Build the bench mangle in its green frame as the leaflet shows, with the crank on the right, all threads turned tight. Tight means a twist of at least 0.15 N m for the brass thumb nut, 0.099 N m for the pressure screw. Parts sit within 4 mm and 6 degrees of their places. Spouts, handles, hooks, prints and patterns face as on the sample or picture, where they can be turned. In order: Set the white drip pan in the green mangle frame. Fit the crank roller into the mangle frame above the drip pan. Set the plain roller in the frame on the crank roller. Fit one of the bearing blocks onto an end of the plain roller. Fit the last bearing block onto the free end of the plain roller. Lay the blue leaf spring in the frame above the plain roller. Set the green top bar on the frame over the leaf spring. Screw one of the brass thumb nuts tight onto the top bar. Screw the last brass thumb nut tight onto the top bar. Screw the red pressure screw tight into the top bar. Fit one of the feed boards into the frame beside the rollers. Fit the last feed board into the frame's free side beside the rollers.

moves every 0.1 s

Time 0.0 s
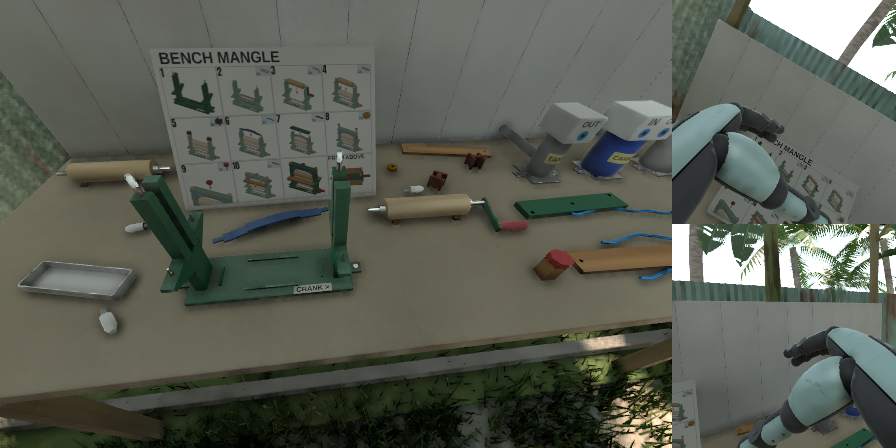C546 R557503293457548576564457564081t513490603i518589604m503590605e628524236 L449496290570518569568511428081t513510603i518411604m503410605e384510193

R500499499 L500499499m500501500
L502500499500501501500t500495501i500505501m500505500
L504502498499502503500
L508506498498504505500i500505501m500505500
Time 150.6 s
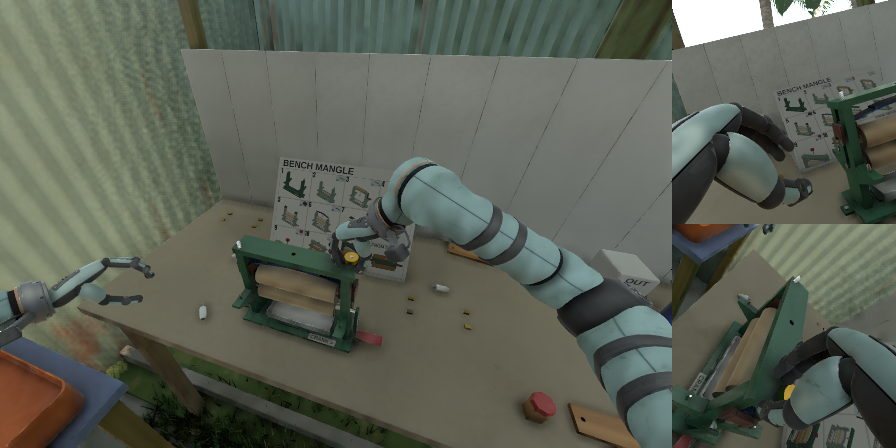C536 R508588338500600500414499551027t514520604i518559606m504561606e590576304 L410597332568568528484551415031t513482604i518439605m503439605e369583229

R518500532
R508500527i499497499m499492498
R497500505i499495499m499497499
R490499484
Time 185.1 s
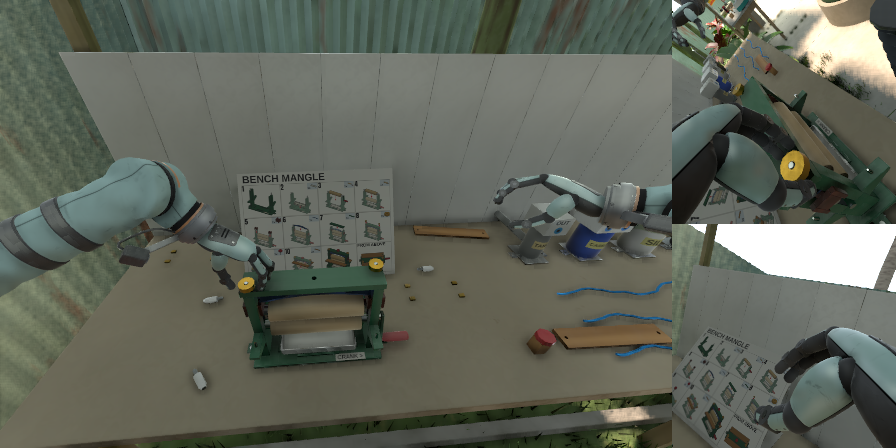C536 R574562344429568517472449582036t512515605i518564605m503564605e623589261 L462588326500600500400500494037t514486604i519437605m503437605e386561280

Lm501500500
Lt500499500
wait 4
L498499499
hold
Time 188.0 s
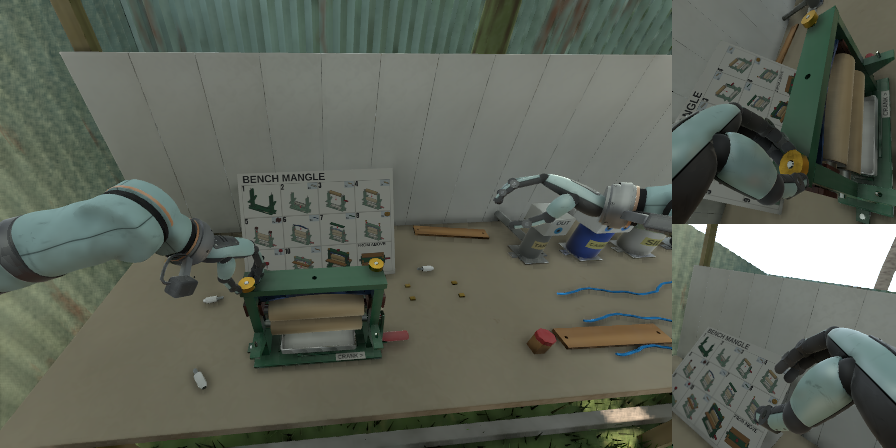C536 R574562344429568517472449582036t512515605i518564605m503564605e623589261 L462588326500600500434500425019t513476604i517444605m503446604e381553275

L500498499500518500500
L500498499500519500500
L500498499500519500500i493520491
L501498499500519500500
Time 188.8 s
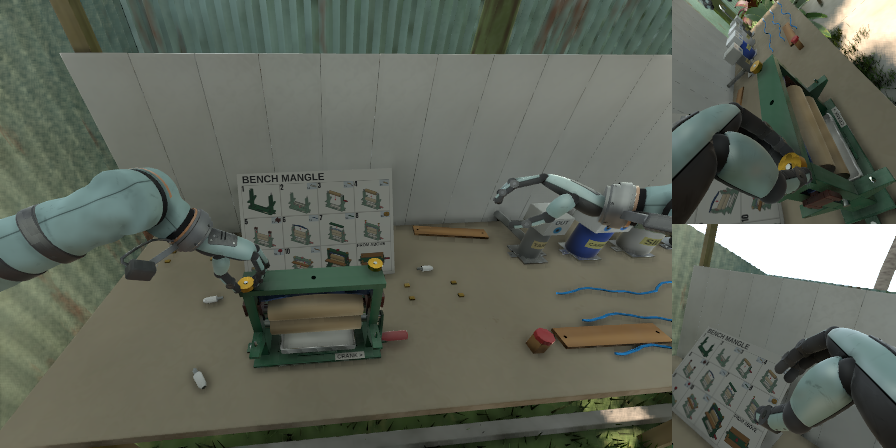C536 R574562344428568517472449581036t512515605i518564605m503564605e623589262 L462588326500600500404500471016t518475604i514446605m502447604e382559278

L498498501500518500500t496469485m502509496
L498498500501517500500t493469484
L498498500501511500500
Lt490470485
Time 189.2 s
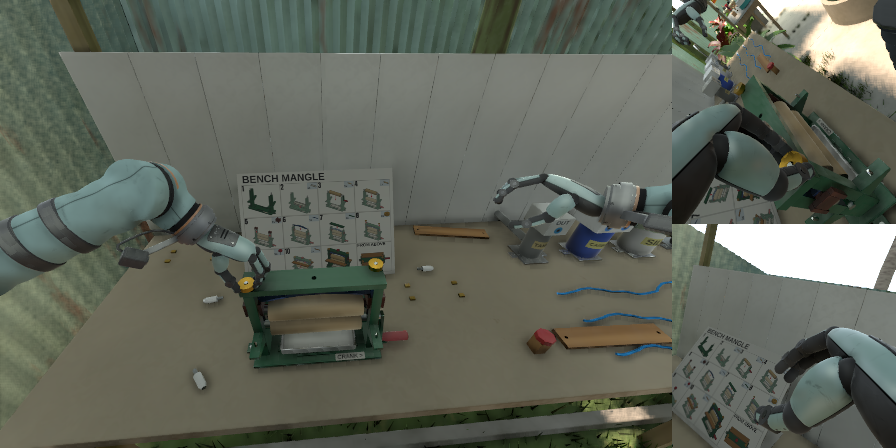C536 R574562344428568517472449582036t512515605i518564605m503564605e623589261 L462588326501600500400501494014t522473603i514445605m502448604e385561280

L498498500500501501500t488470485i503524489
hold
Lt487471485
Lt491476489i501520492m502507497
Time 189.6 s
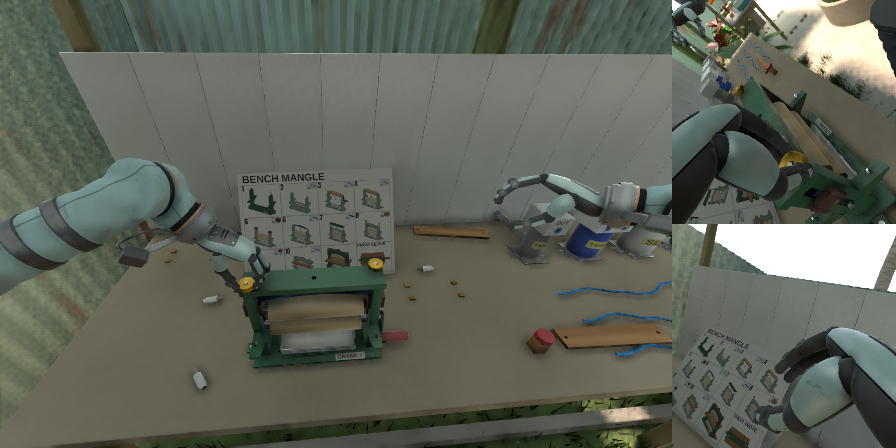C536 R574562344429568517472449582036t512515605i518564605m503564605e623589261 L461588326500600500400500494014t522473603i515445605m502448604e385561280

Lt495492498i500507498m501502499
Lt500501500i500499500m500499500
Li501499500
Lt499502500i500499500m500498500
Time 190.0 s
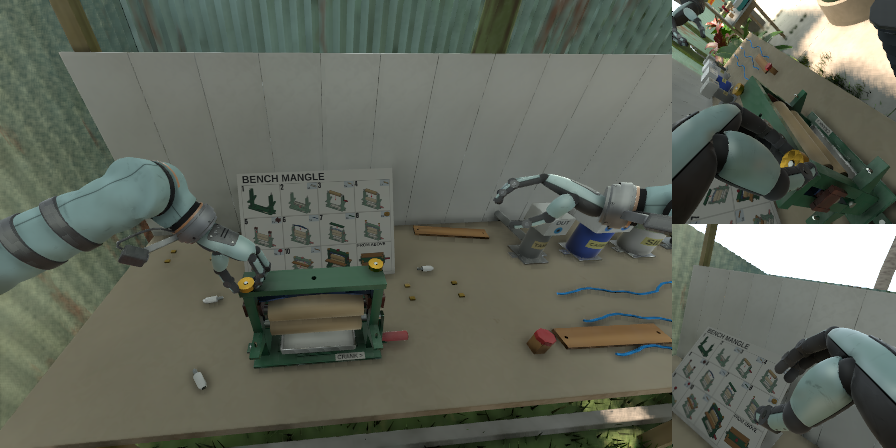C536 R574562344428568517472449582036t512515605i518564605m503564605e623589261 L461588326500600500400500494018t524475603i515442605m502446604e385561280

Lt498502500i500499500m500497500
Lt496507500i500495500m500494500
Lt492511501i501492500m500491501
Lt490511501i502493500m501493501
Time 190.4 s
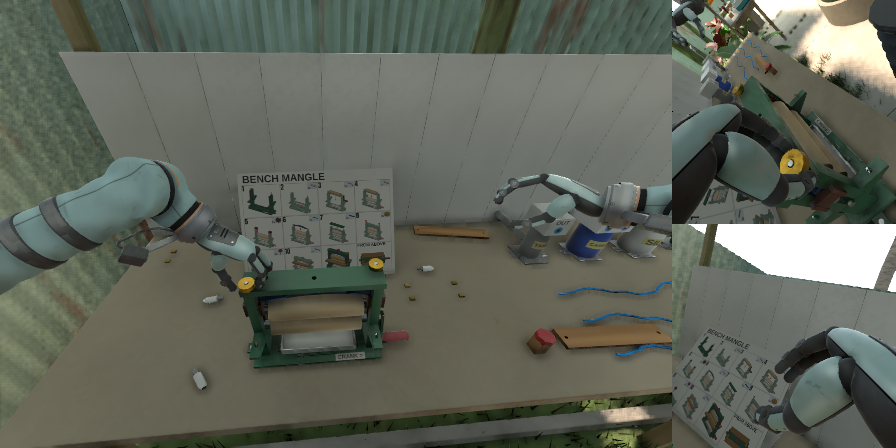C536 R574562344429568517472449582036t512515605i518564605m503564605e623589261 L461588326500600500400500495028t521480603i515438605m502441604e385561280

Lt493505501i502498500
Li502501500
Lt498499500
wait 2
R502503498500501499500t501494500i500506500m500505500 L500491499
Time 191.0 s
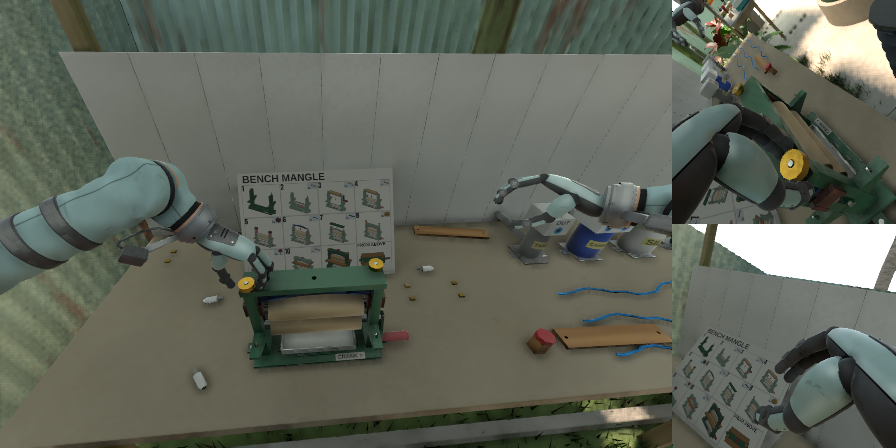C536 R574562344429568517472449582036t512515605i518564605m503564605e623589261 L461588326500600500400500495036t513485604i517436605m503437605e385561280

R506510496499501497500t501492500i500507500m500507500 L499484499500500499500
R511517494498502495500 L495481500501497496500
R515523493497504493500t500496500 L490480502503494491500
R518528492495506490500 L482481506504491487500
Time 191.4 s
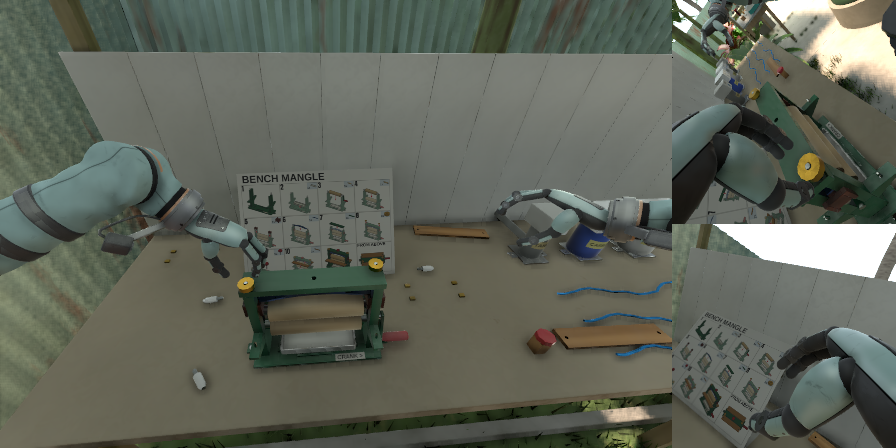C536 R578569343433572518471453583049t513508605i518570605m503570605e624591256 L460582327505600501400505491036t513485604i518436605m503437605e383558277

R521533490494507487500i500501500 L472483510504488484500
R523538490493508485500 L463484515505486482500
R526542489492509483500e505499479 L457485519506485481500
R528543489491509483500e504500481 L452486522507484481500
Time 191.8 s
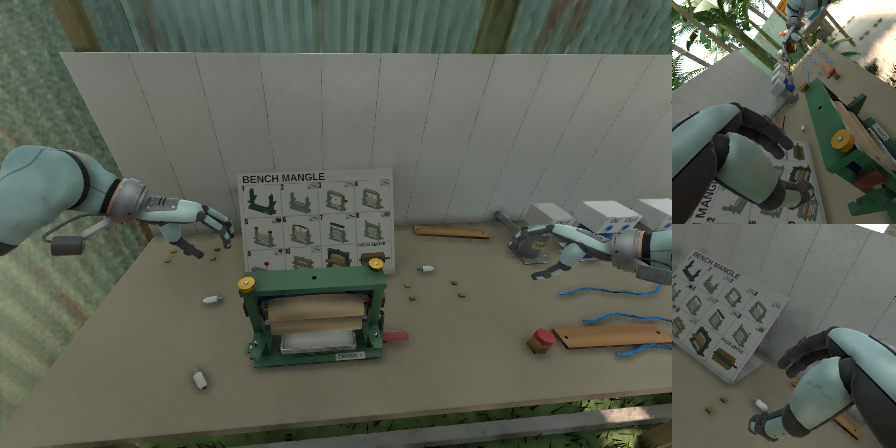C536 R589586339451585517473467590051t513507605i518571605m503571605e627591246 L448574333528595511408530475036t513485604i518436605m503437605e375563266

R528543489491509483500e503499483 L450486523507483481500
R530542489492509482500e502499484 L450487523506483482500
R531539488492509483500e502499485 L451488522506484485500
R529537489493508485500e501501488 L455489519505485487500e500518493
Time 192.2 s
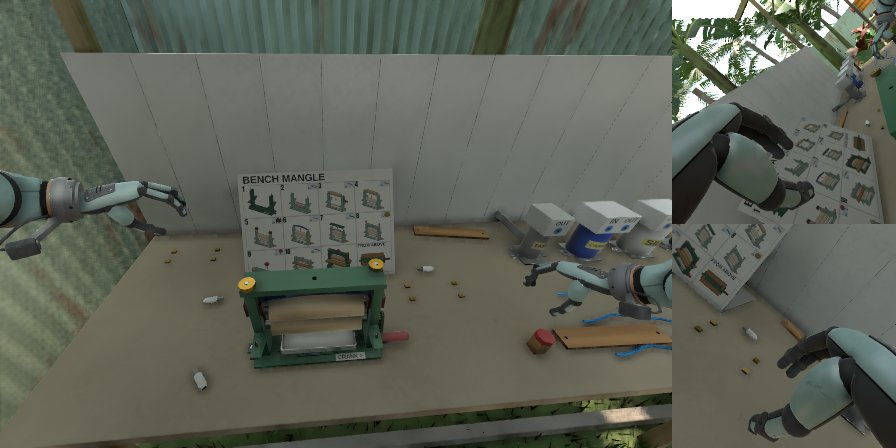C536 R605608334479597509482487597051t513507605i518571605m503571605e628591238 L424567346549581532432559457036t513485604i518436605m503437605e371569256

R525534491494507486500e499504492 L460490517504486489500e502520497
R518531493495506489500 L468491512503488491500
R511527495496504492500 L476492508502490494500
R506520497497503495500 L484493504501492496500
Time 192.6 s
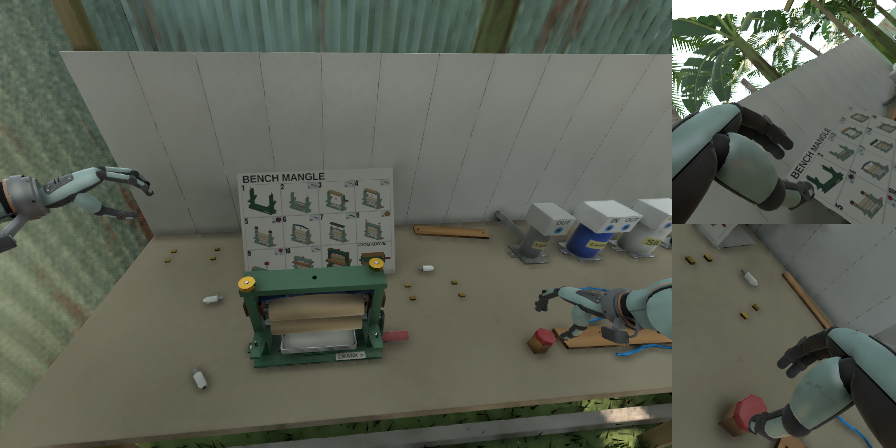C536 R614622330496600502489497599051t513507605i518571605m503571605e627593235 L410563352553572545449569449036t513485604i518436605m503437605e371574254

R503513498499502497500 L491494500500494497500
R501505499 L496496499
R500500499500500499500
R500499499
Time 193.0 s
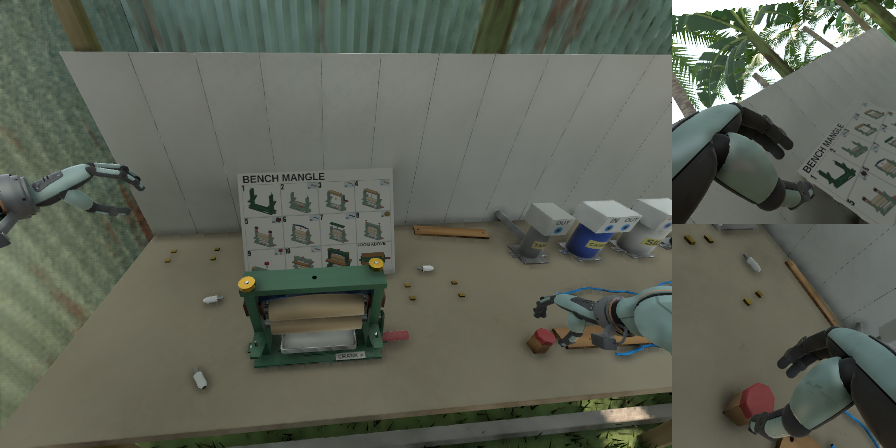C536 R615626330499600501491499600051t513507605i518571605m503571605e627595235 L407562352552570548454571446036t513485604i518436605m503437605e370573253

hold
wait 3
L501498498
hold
hold
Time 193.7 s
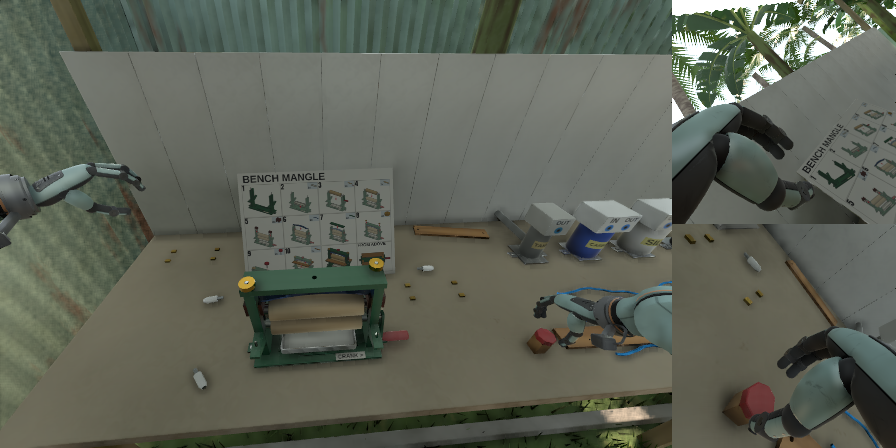C536 R615626330499600501490499600051t513507605i518571605m503571605e627595235 L407562352552571548454571446036t513485604i518436605m503437605e370573253

R501502499499499500500
R502506499499498500500
R502511499
R502514499500499499500
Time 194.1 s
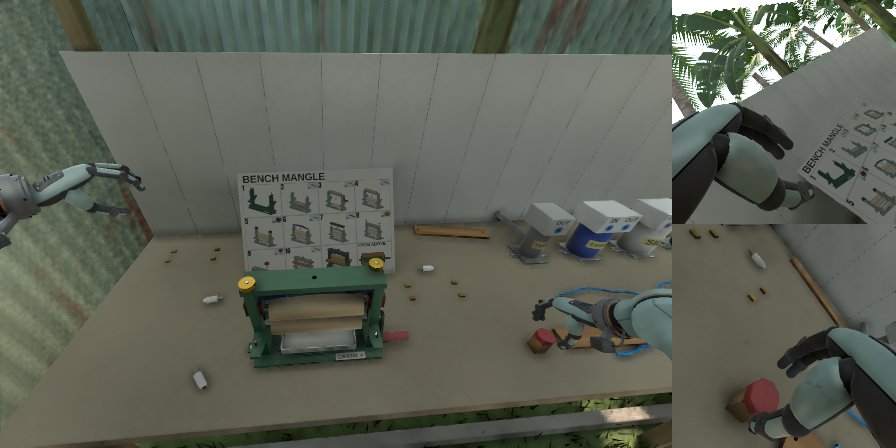C536 R615630330499600500489500599051t513507605i518571605m503571605e626596235 L407562352552571548454571446036t513485604i518436605m503437605e370573253

R501512499
R500509499500500500500
hold
L500499499
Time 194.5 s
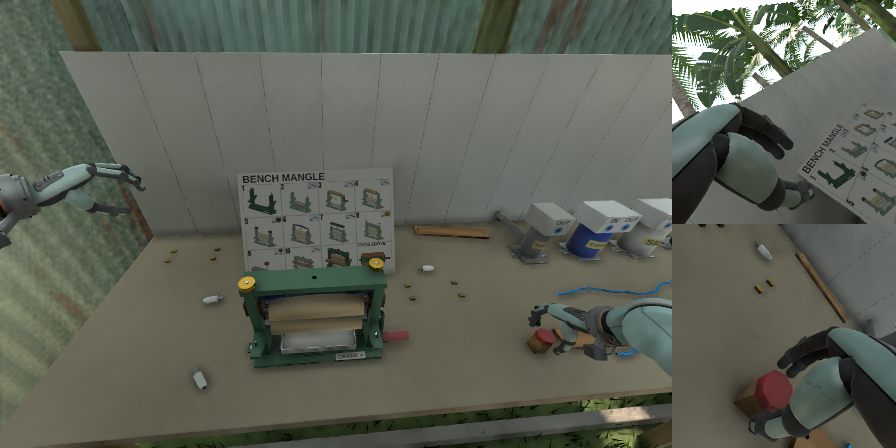C536 R616634330500600500488500599051t513507605i518571605m503571605e625598235 L407562352552571548454571446036t513485604i518436605m503437605e370573253

Rt500503500i500497500m500498500
Rt500508500i500491500m500492500
Rt500512500i500488500m500488500
R500499499t500511500i500489500m500489500
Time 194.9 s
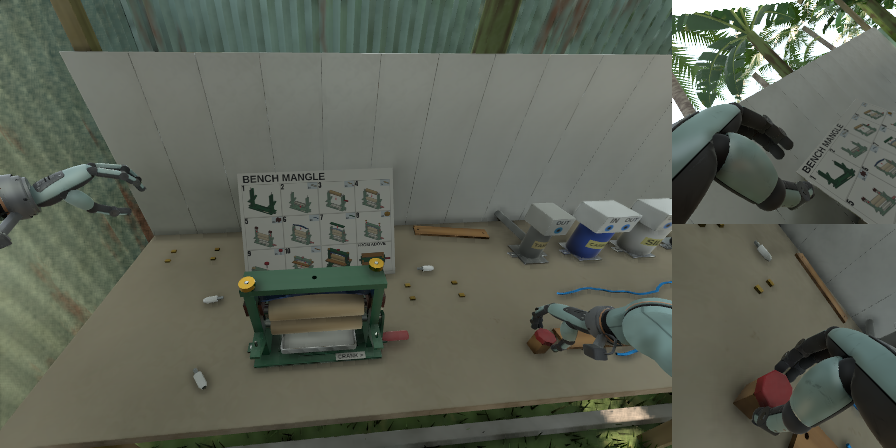C536 R616634330500600500488500599035t513515605i518562605m503562605e625598235 L407562352552571548454571446036t513485604i518436605m503437605e370574253

Rt500504499i500497500m500499500
Rt501510498i500494499m500499500
Rt501518496i500490498m500497499
Rt501518496i499489497
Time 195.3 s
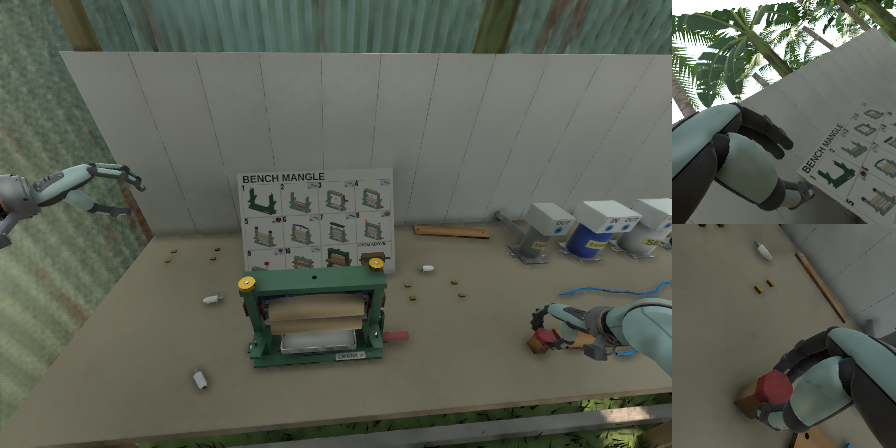C536 R616634330500600500488500599031t513518604i518561605m503561605e625598235 L407562352552571548454571446036t513485604i518436605m503437605e370574253

Rt502519495i499486496m500493498
hold
Rt502512498i500490498m501495499
hold
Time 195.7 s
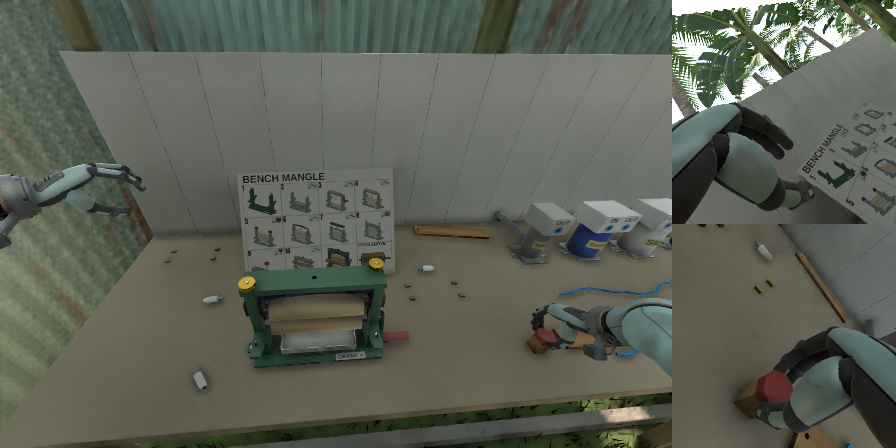C536 R616634330500600500488500599030t513518604i518561605m503561605e625598235 L407562352552571548454571446036t513485604i518436605m503437605e370574253

Rt501513497
R500497499
R500491499
R500484499e503494502
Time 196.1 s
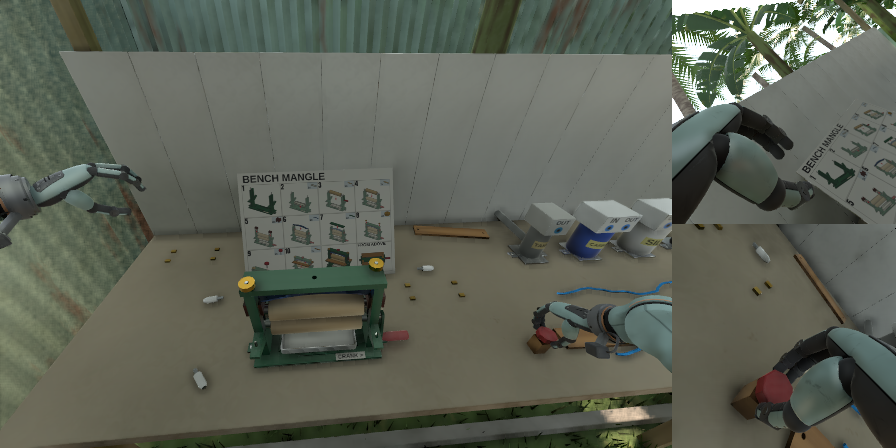C536 R616633330500600500488500599030t513518604i519560605m504561605e625597235 L407562352552571548454571446036t513485604i518436605m503437605e370574253

R500475499e505489503
R498467499500499500500e508483505
R486468502499496499500
R472474505499492498500
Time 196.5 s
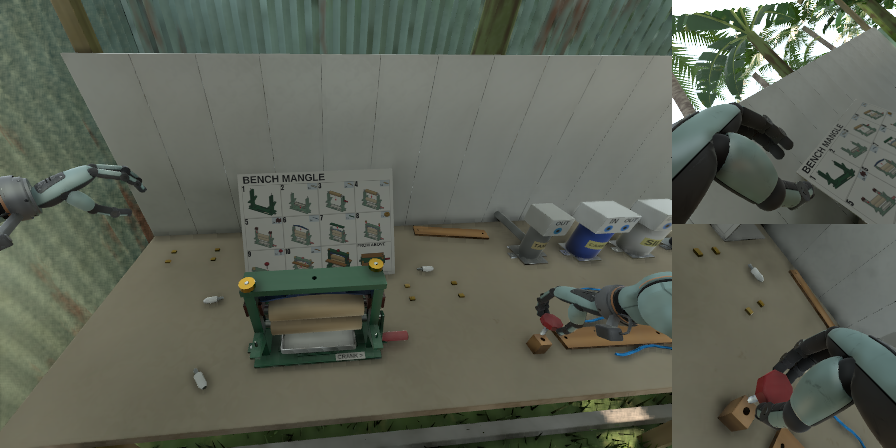C536 R611620331501600499484501599030t513518604i519560605m504561605e628591237 L407562353552571548454571446036t513485604i518436605m503437605e370574253

R460476507499490498500t502515497i499490498
R452476508499490498500t502516496i499489497m500495498e502486528
R449476507499491498500t502518495i499487497m500494498e499487532
R448476506499491499500t502519495e497486535
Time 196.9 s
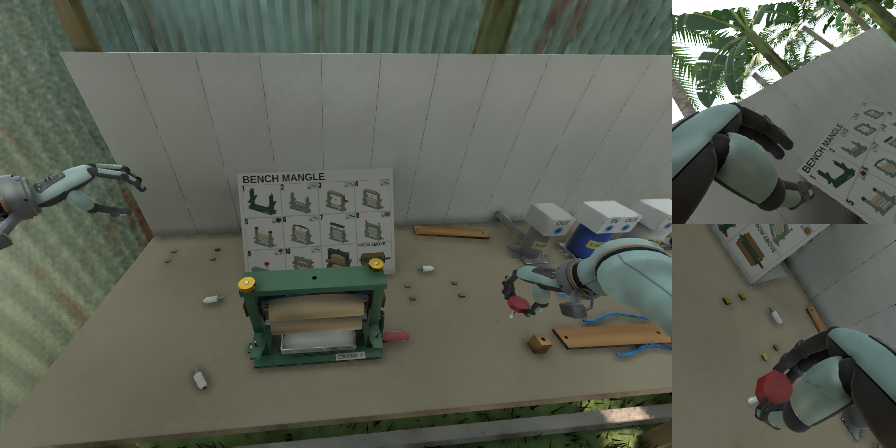C536 R591610334505600498470504595030t513518604i518560605m503560605e629584248 L407562352552571548454571446036t513485604i518436605m503437605e370574253

R448475504499490500500e495486536
R449474502500490500500e491488537
R450471500500489500500e489488537
R451469498500488500500e487487537
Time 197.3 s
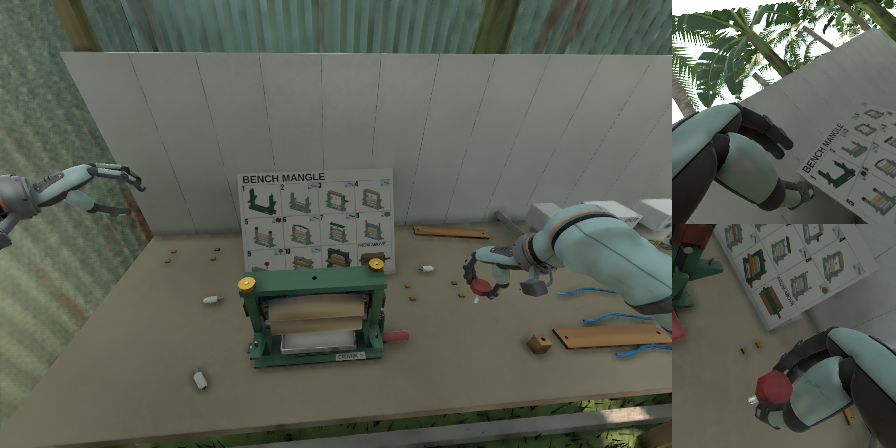C536 R569599335507600498455505589030t513518604i519560605m503560605e626578264 L407562352552571548454571446036t513485604i518436605m503437605e370573253

R453468495500488500500e485487536
R453467492500488501500e482486536
R454467490500487501500e481485535
R454466488500486501500e478484535
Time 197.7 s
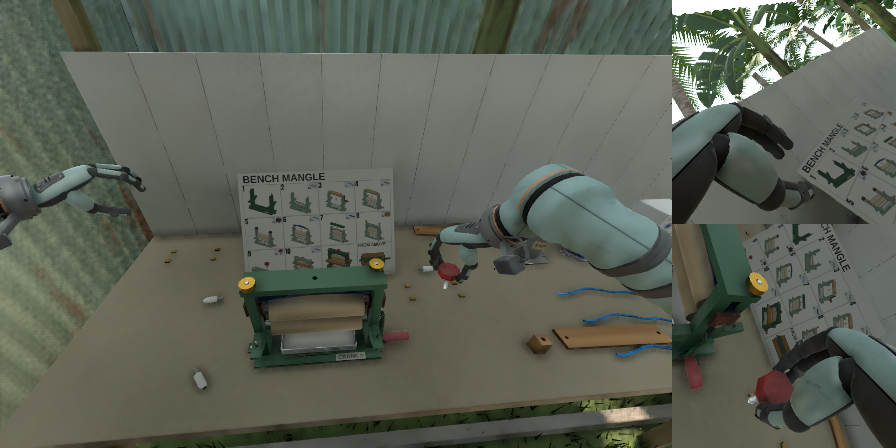C536 R548585332508600499439505579030t513518604i519560605m503560605e619571280 L407562352552571548454571446036t513485604i518436605m503437605e371574253

R453468488500486502500e474486535
R451472490500486502500e469487535
R448477493500486502500e464490535
R447482495500487503500e459494533
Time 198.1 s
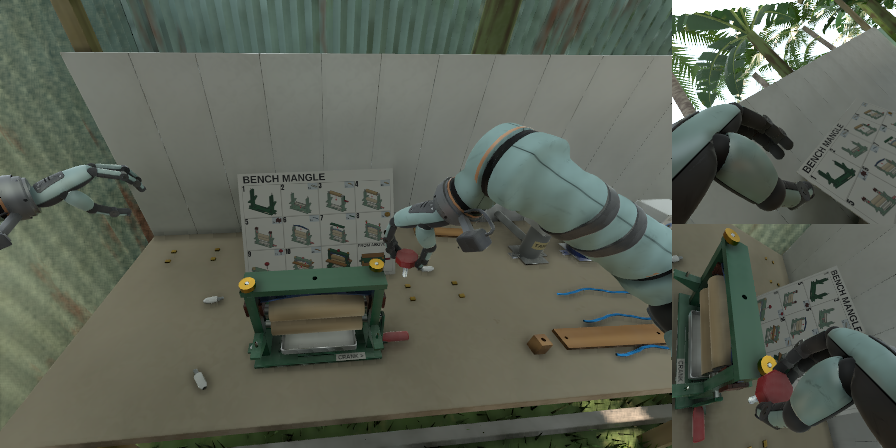C536 R526574329506600501424504565030t513518604i519560605m503560605e606564295 L407562352552571548454571446036t513485604i518436605m503437605e371574253

R445488498500488503500e455499531
R444493502500489503500e452503528
R446498504500490503500e451507523
R450501505499490503500e454510517
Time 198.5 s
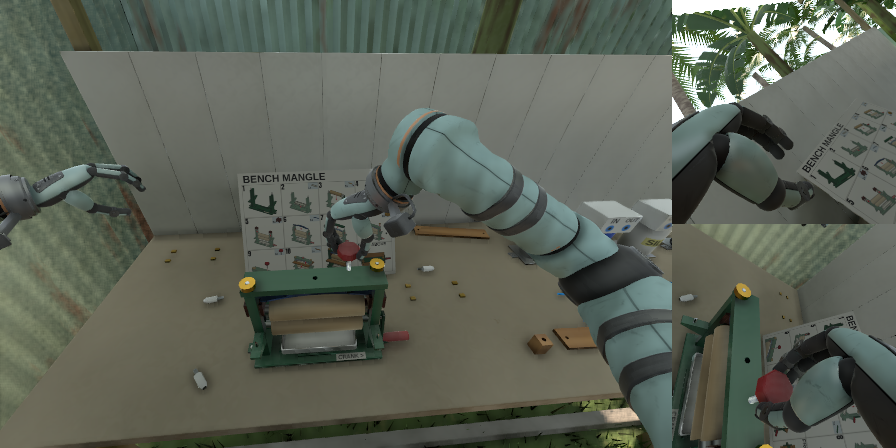C536 R502572330504600500415503552030t513518604i519560605m503560605e587564307 L408562352553571548454571446036t513485604i518436605m503437605e371573252

R459504505500490503500e461512511
R470508503500492503500e472515506
R484511501500495502500
R496511500
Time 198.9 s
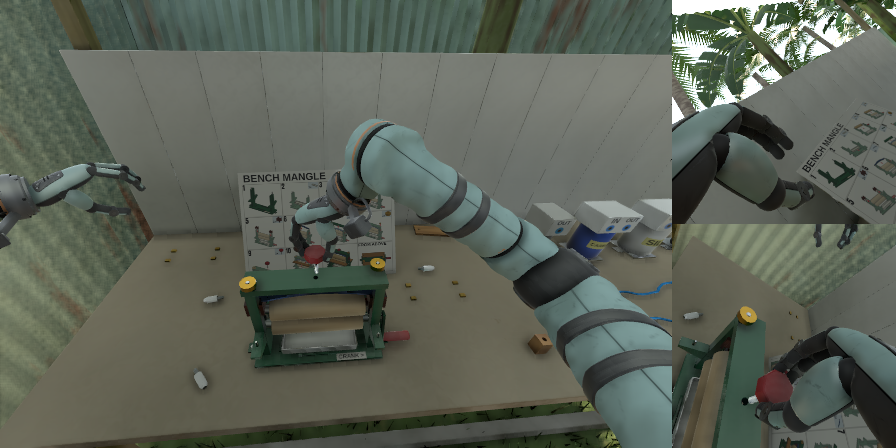C536 R491576331501600500410501543030t513518604i519560605m503560605e574568310 L408562352553571548454571446036t513485604i518436605m503437605e371573252

R501506500
R501501499
hold
hold
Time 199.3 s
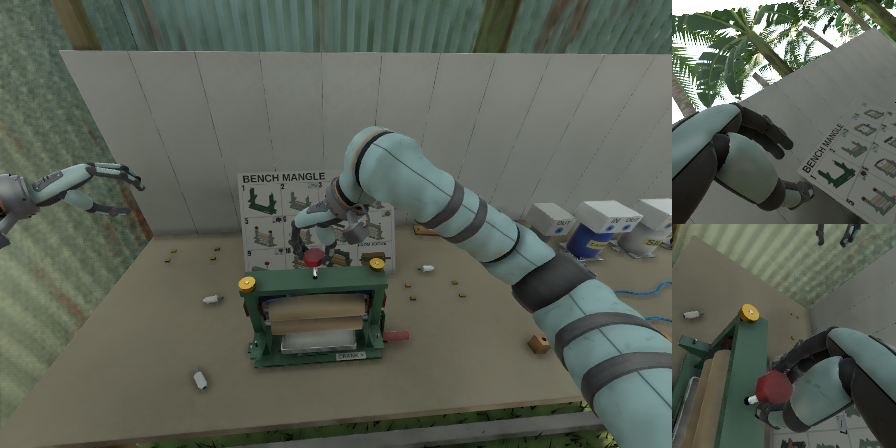C536 R491577332501600500410501543030t513518604i519560605m503560605e574570310 L408562352553571548454571446036t513485604i518436605m503437605e371573252

R501501500500499501500
R501503500499499502500
R501505499499500501500
R501507499
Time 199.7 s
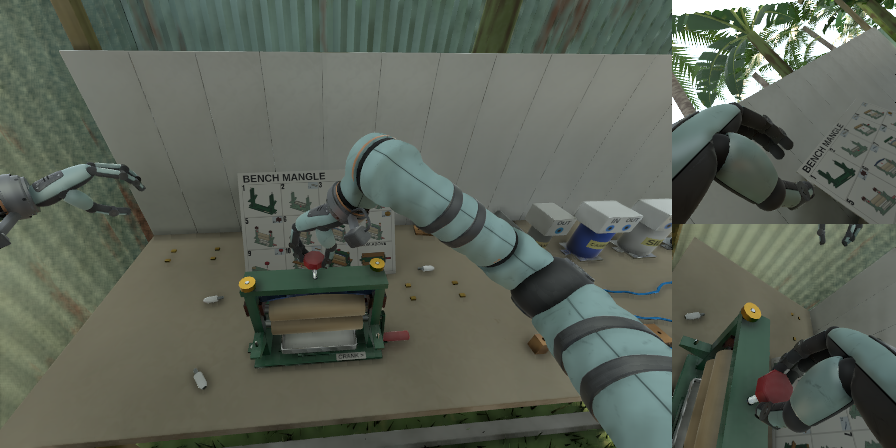C536 R491580332500600499410500543030t513518604i519560605m503560605e574572309 L408562352553571548454571446036t513485604i518436605m503437605e371573252

R501508499
R501508499
R501507499
R501506499
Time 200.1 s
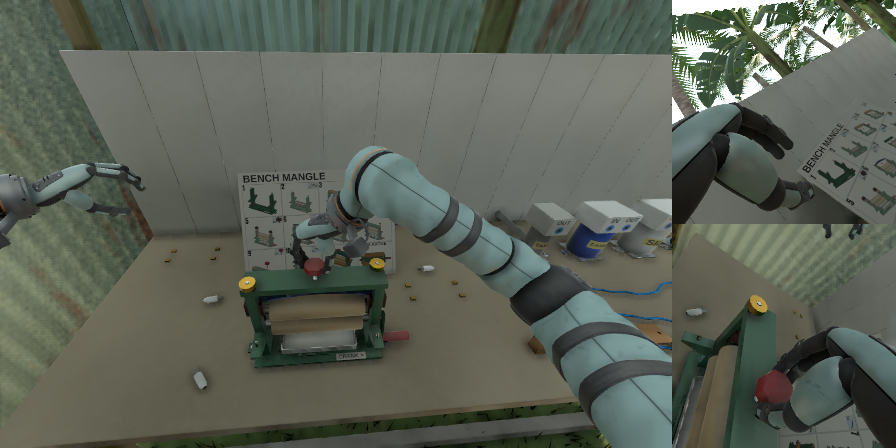C536 R491584332500600499410500543030t513518604i519560605m503560605e575575309 L408562352553571548454571446036t513485604i518436605m503437605e371573252

hold
hold
R501500499
hold
R501499499
hold
R501499499
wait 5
Ri498487497m501495499
Rt501509499i499494499m500497500
Rt500499500i501500500m499500500
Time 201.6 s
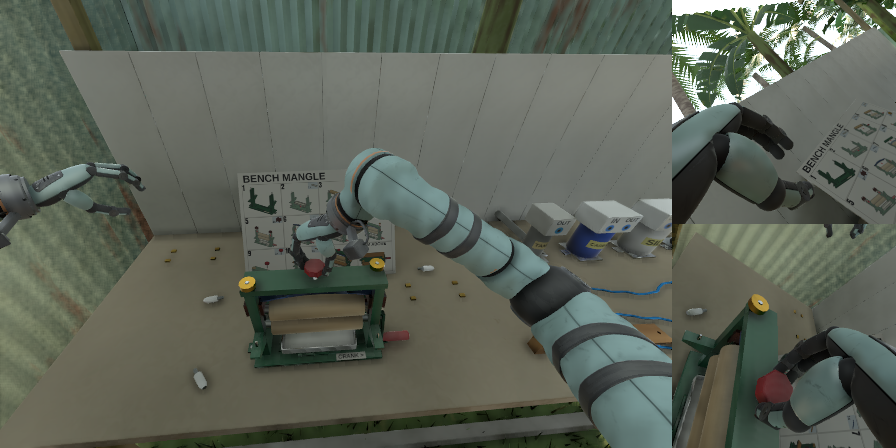C536 R491584332500600499410500543031t513517605i518560605m503560605e575575308 L408562352553571548454571446036t513485604i518436605m503437605e371573252

R504499506i501501500m500501500
R509499518501500500500t500499500
R504499517
R490499503500499500500
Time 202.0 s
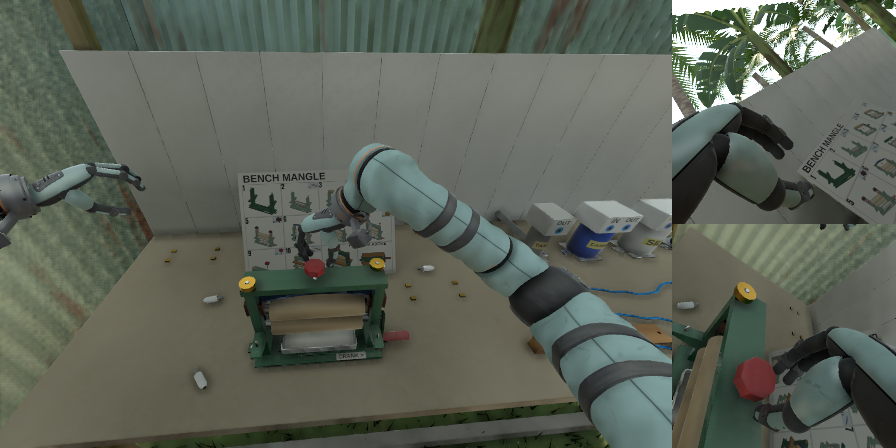C536 R491584337500600499409500542033t513516605i519562605m503561605e574576308 L408562352552571548454571446036t513485604i518436605m503437605e371573252

R483498483i499500500
R483498464501499500500t500502500m500501500
R493498461t507507500e500502499
R507498475500499500500t508512500
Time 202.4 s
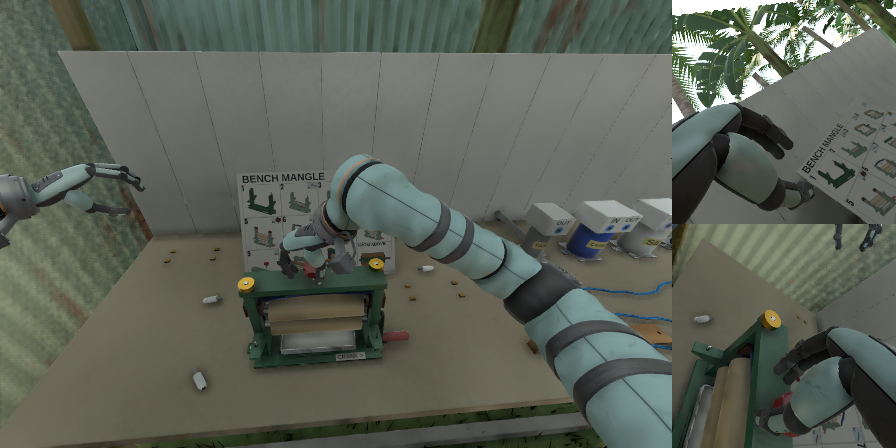C536 R487584326500600501409500541035t512515605i518562605m503562605e572575309 L407562352553570548454571446036t513485604i518436605m503437605e371573252

R518499500t502504500
R525500526499499500500t500501500
R520499537
R511500538500499500500m499492499
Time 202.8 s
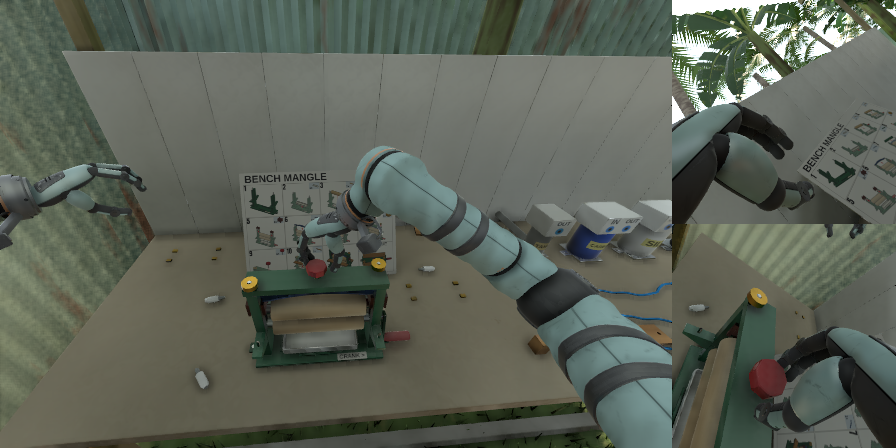C536 R494584335500600499408500539037t513517605i519568606m504565605e578576308 L408562352553570548454571446036t513485604i518436605m503437605e372574253

R497500520e485502503
R482498495501499500500m500499500e481502504
R477497473
R482498459
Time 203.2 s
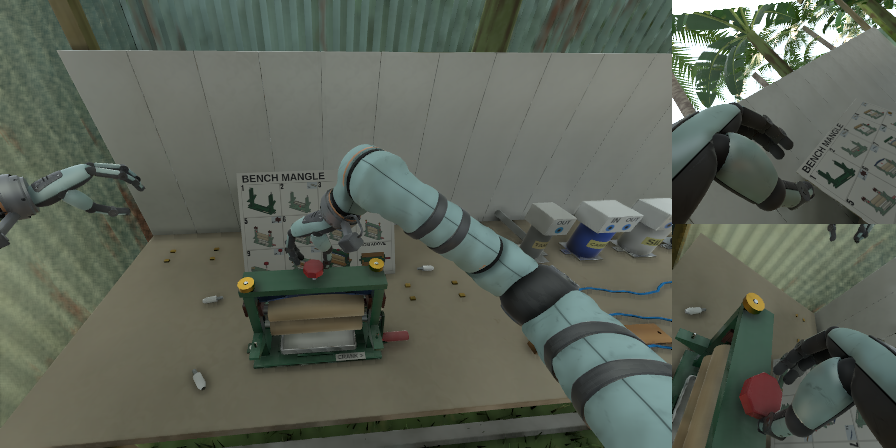C536 R488584335500600500407500538038t506511604i518562605m503562605e571576309 L407562352552571548454571446036t513485604i518436605m503437605e370573252

R494498461500499501500
R508499477500499500500t508511500
R519499502499499500500t502504500
R525499526499499500500t500501500e512508495
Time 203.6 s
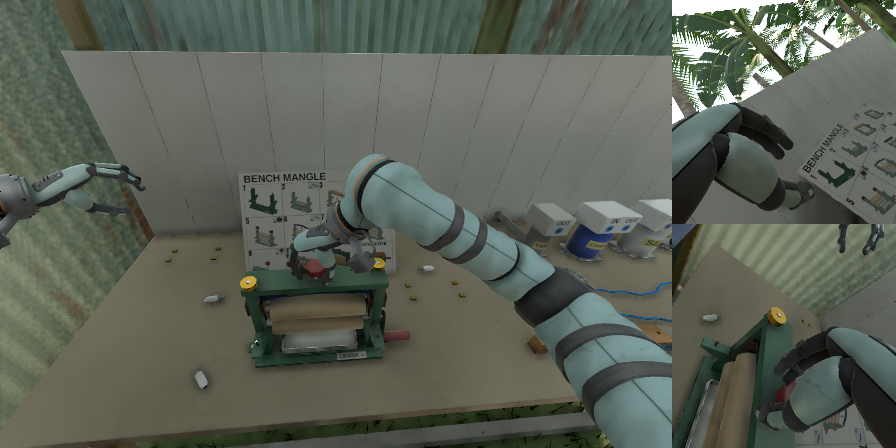C536 R492584328500600500407500536035t514517605i518562605m504567606e576576309 L408562352553570548454571446036t513485604i518436605m503437605e371573253

R518500537500499500500e501506498
R508501538500499500500i499498500m499491499e492501502
R496500521500499500500i499493499e486499504
R483499495m500499500e483498504
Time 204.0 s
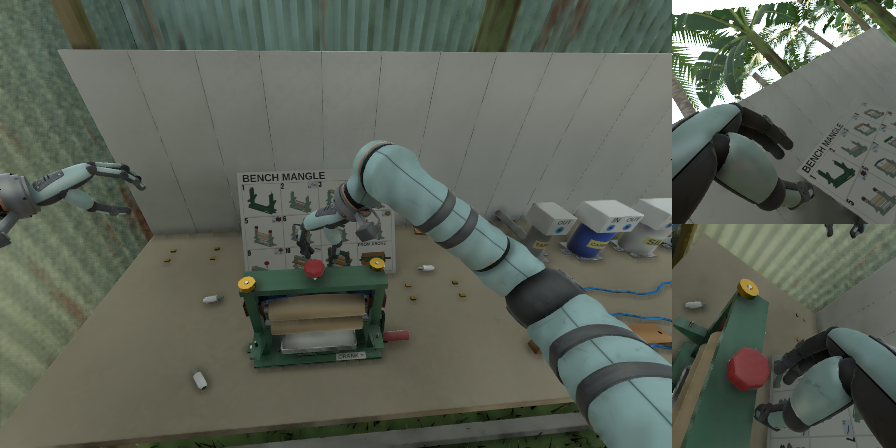C536 R492584339500600499406500535032t513517605i518562605m503562605e573576308 L408562352552571547454570446036t513485604i518436605m503437605e370573252

R479498473501499500500i500499500e488499502
R484497458501499500500i500501500e496500501
R495498460500499500500t508505500e504501499
R509498477500499500500t509511500e511502497
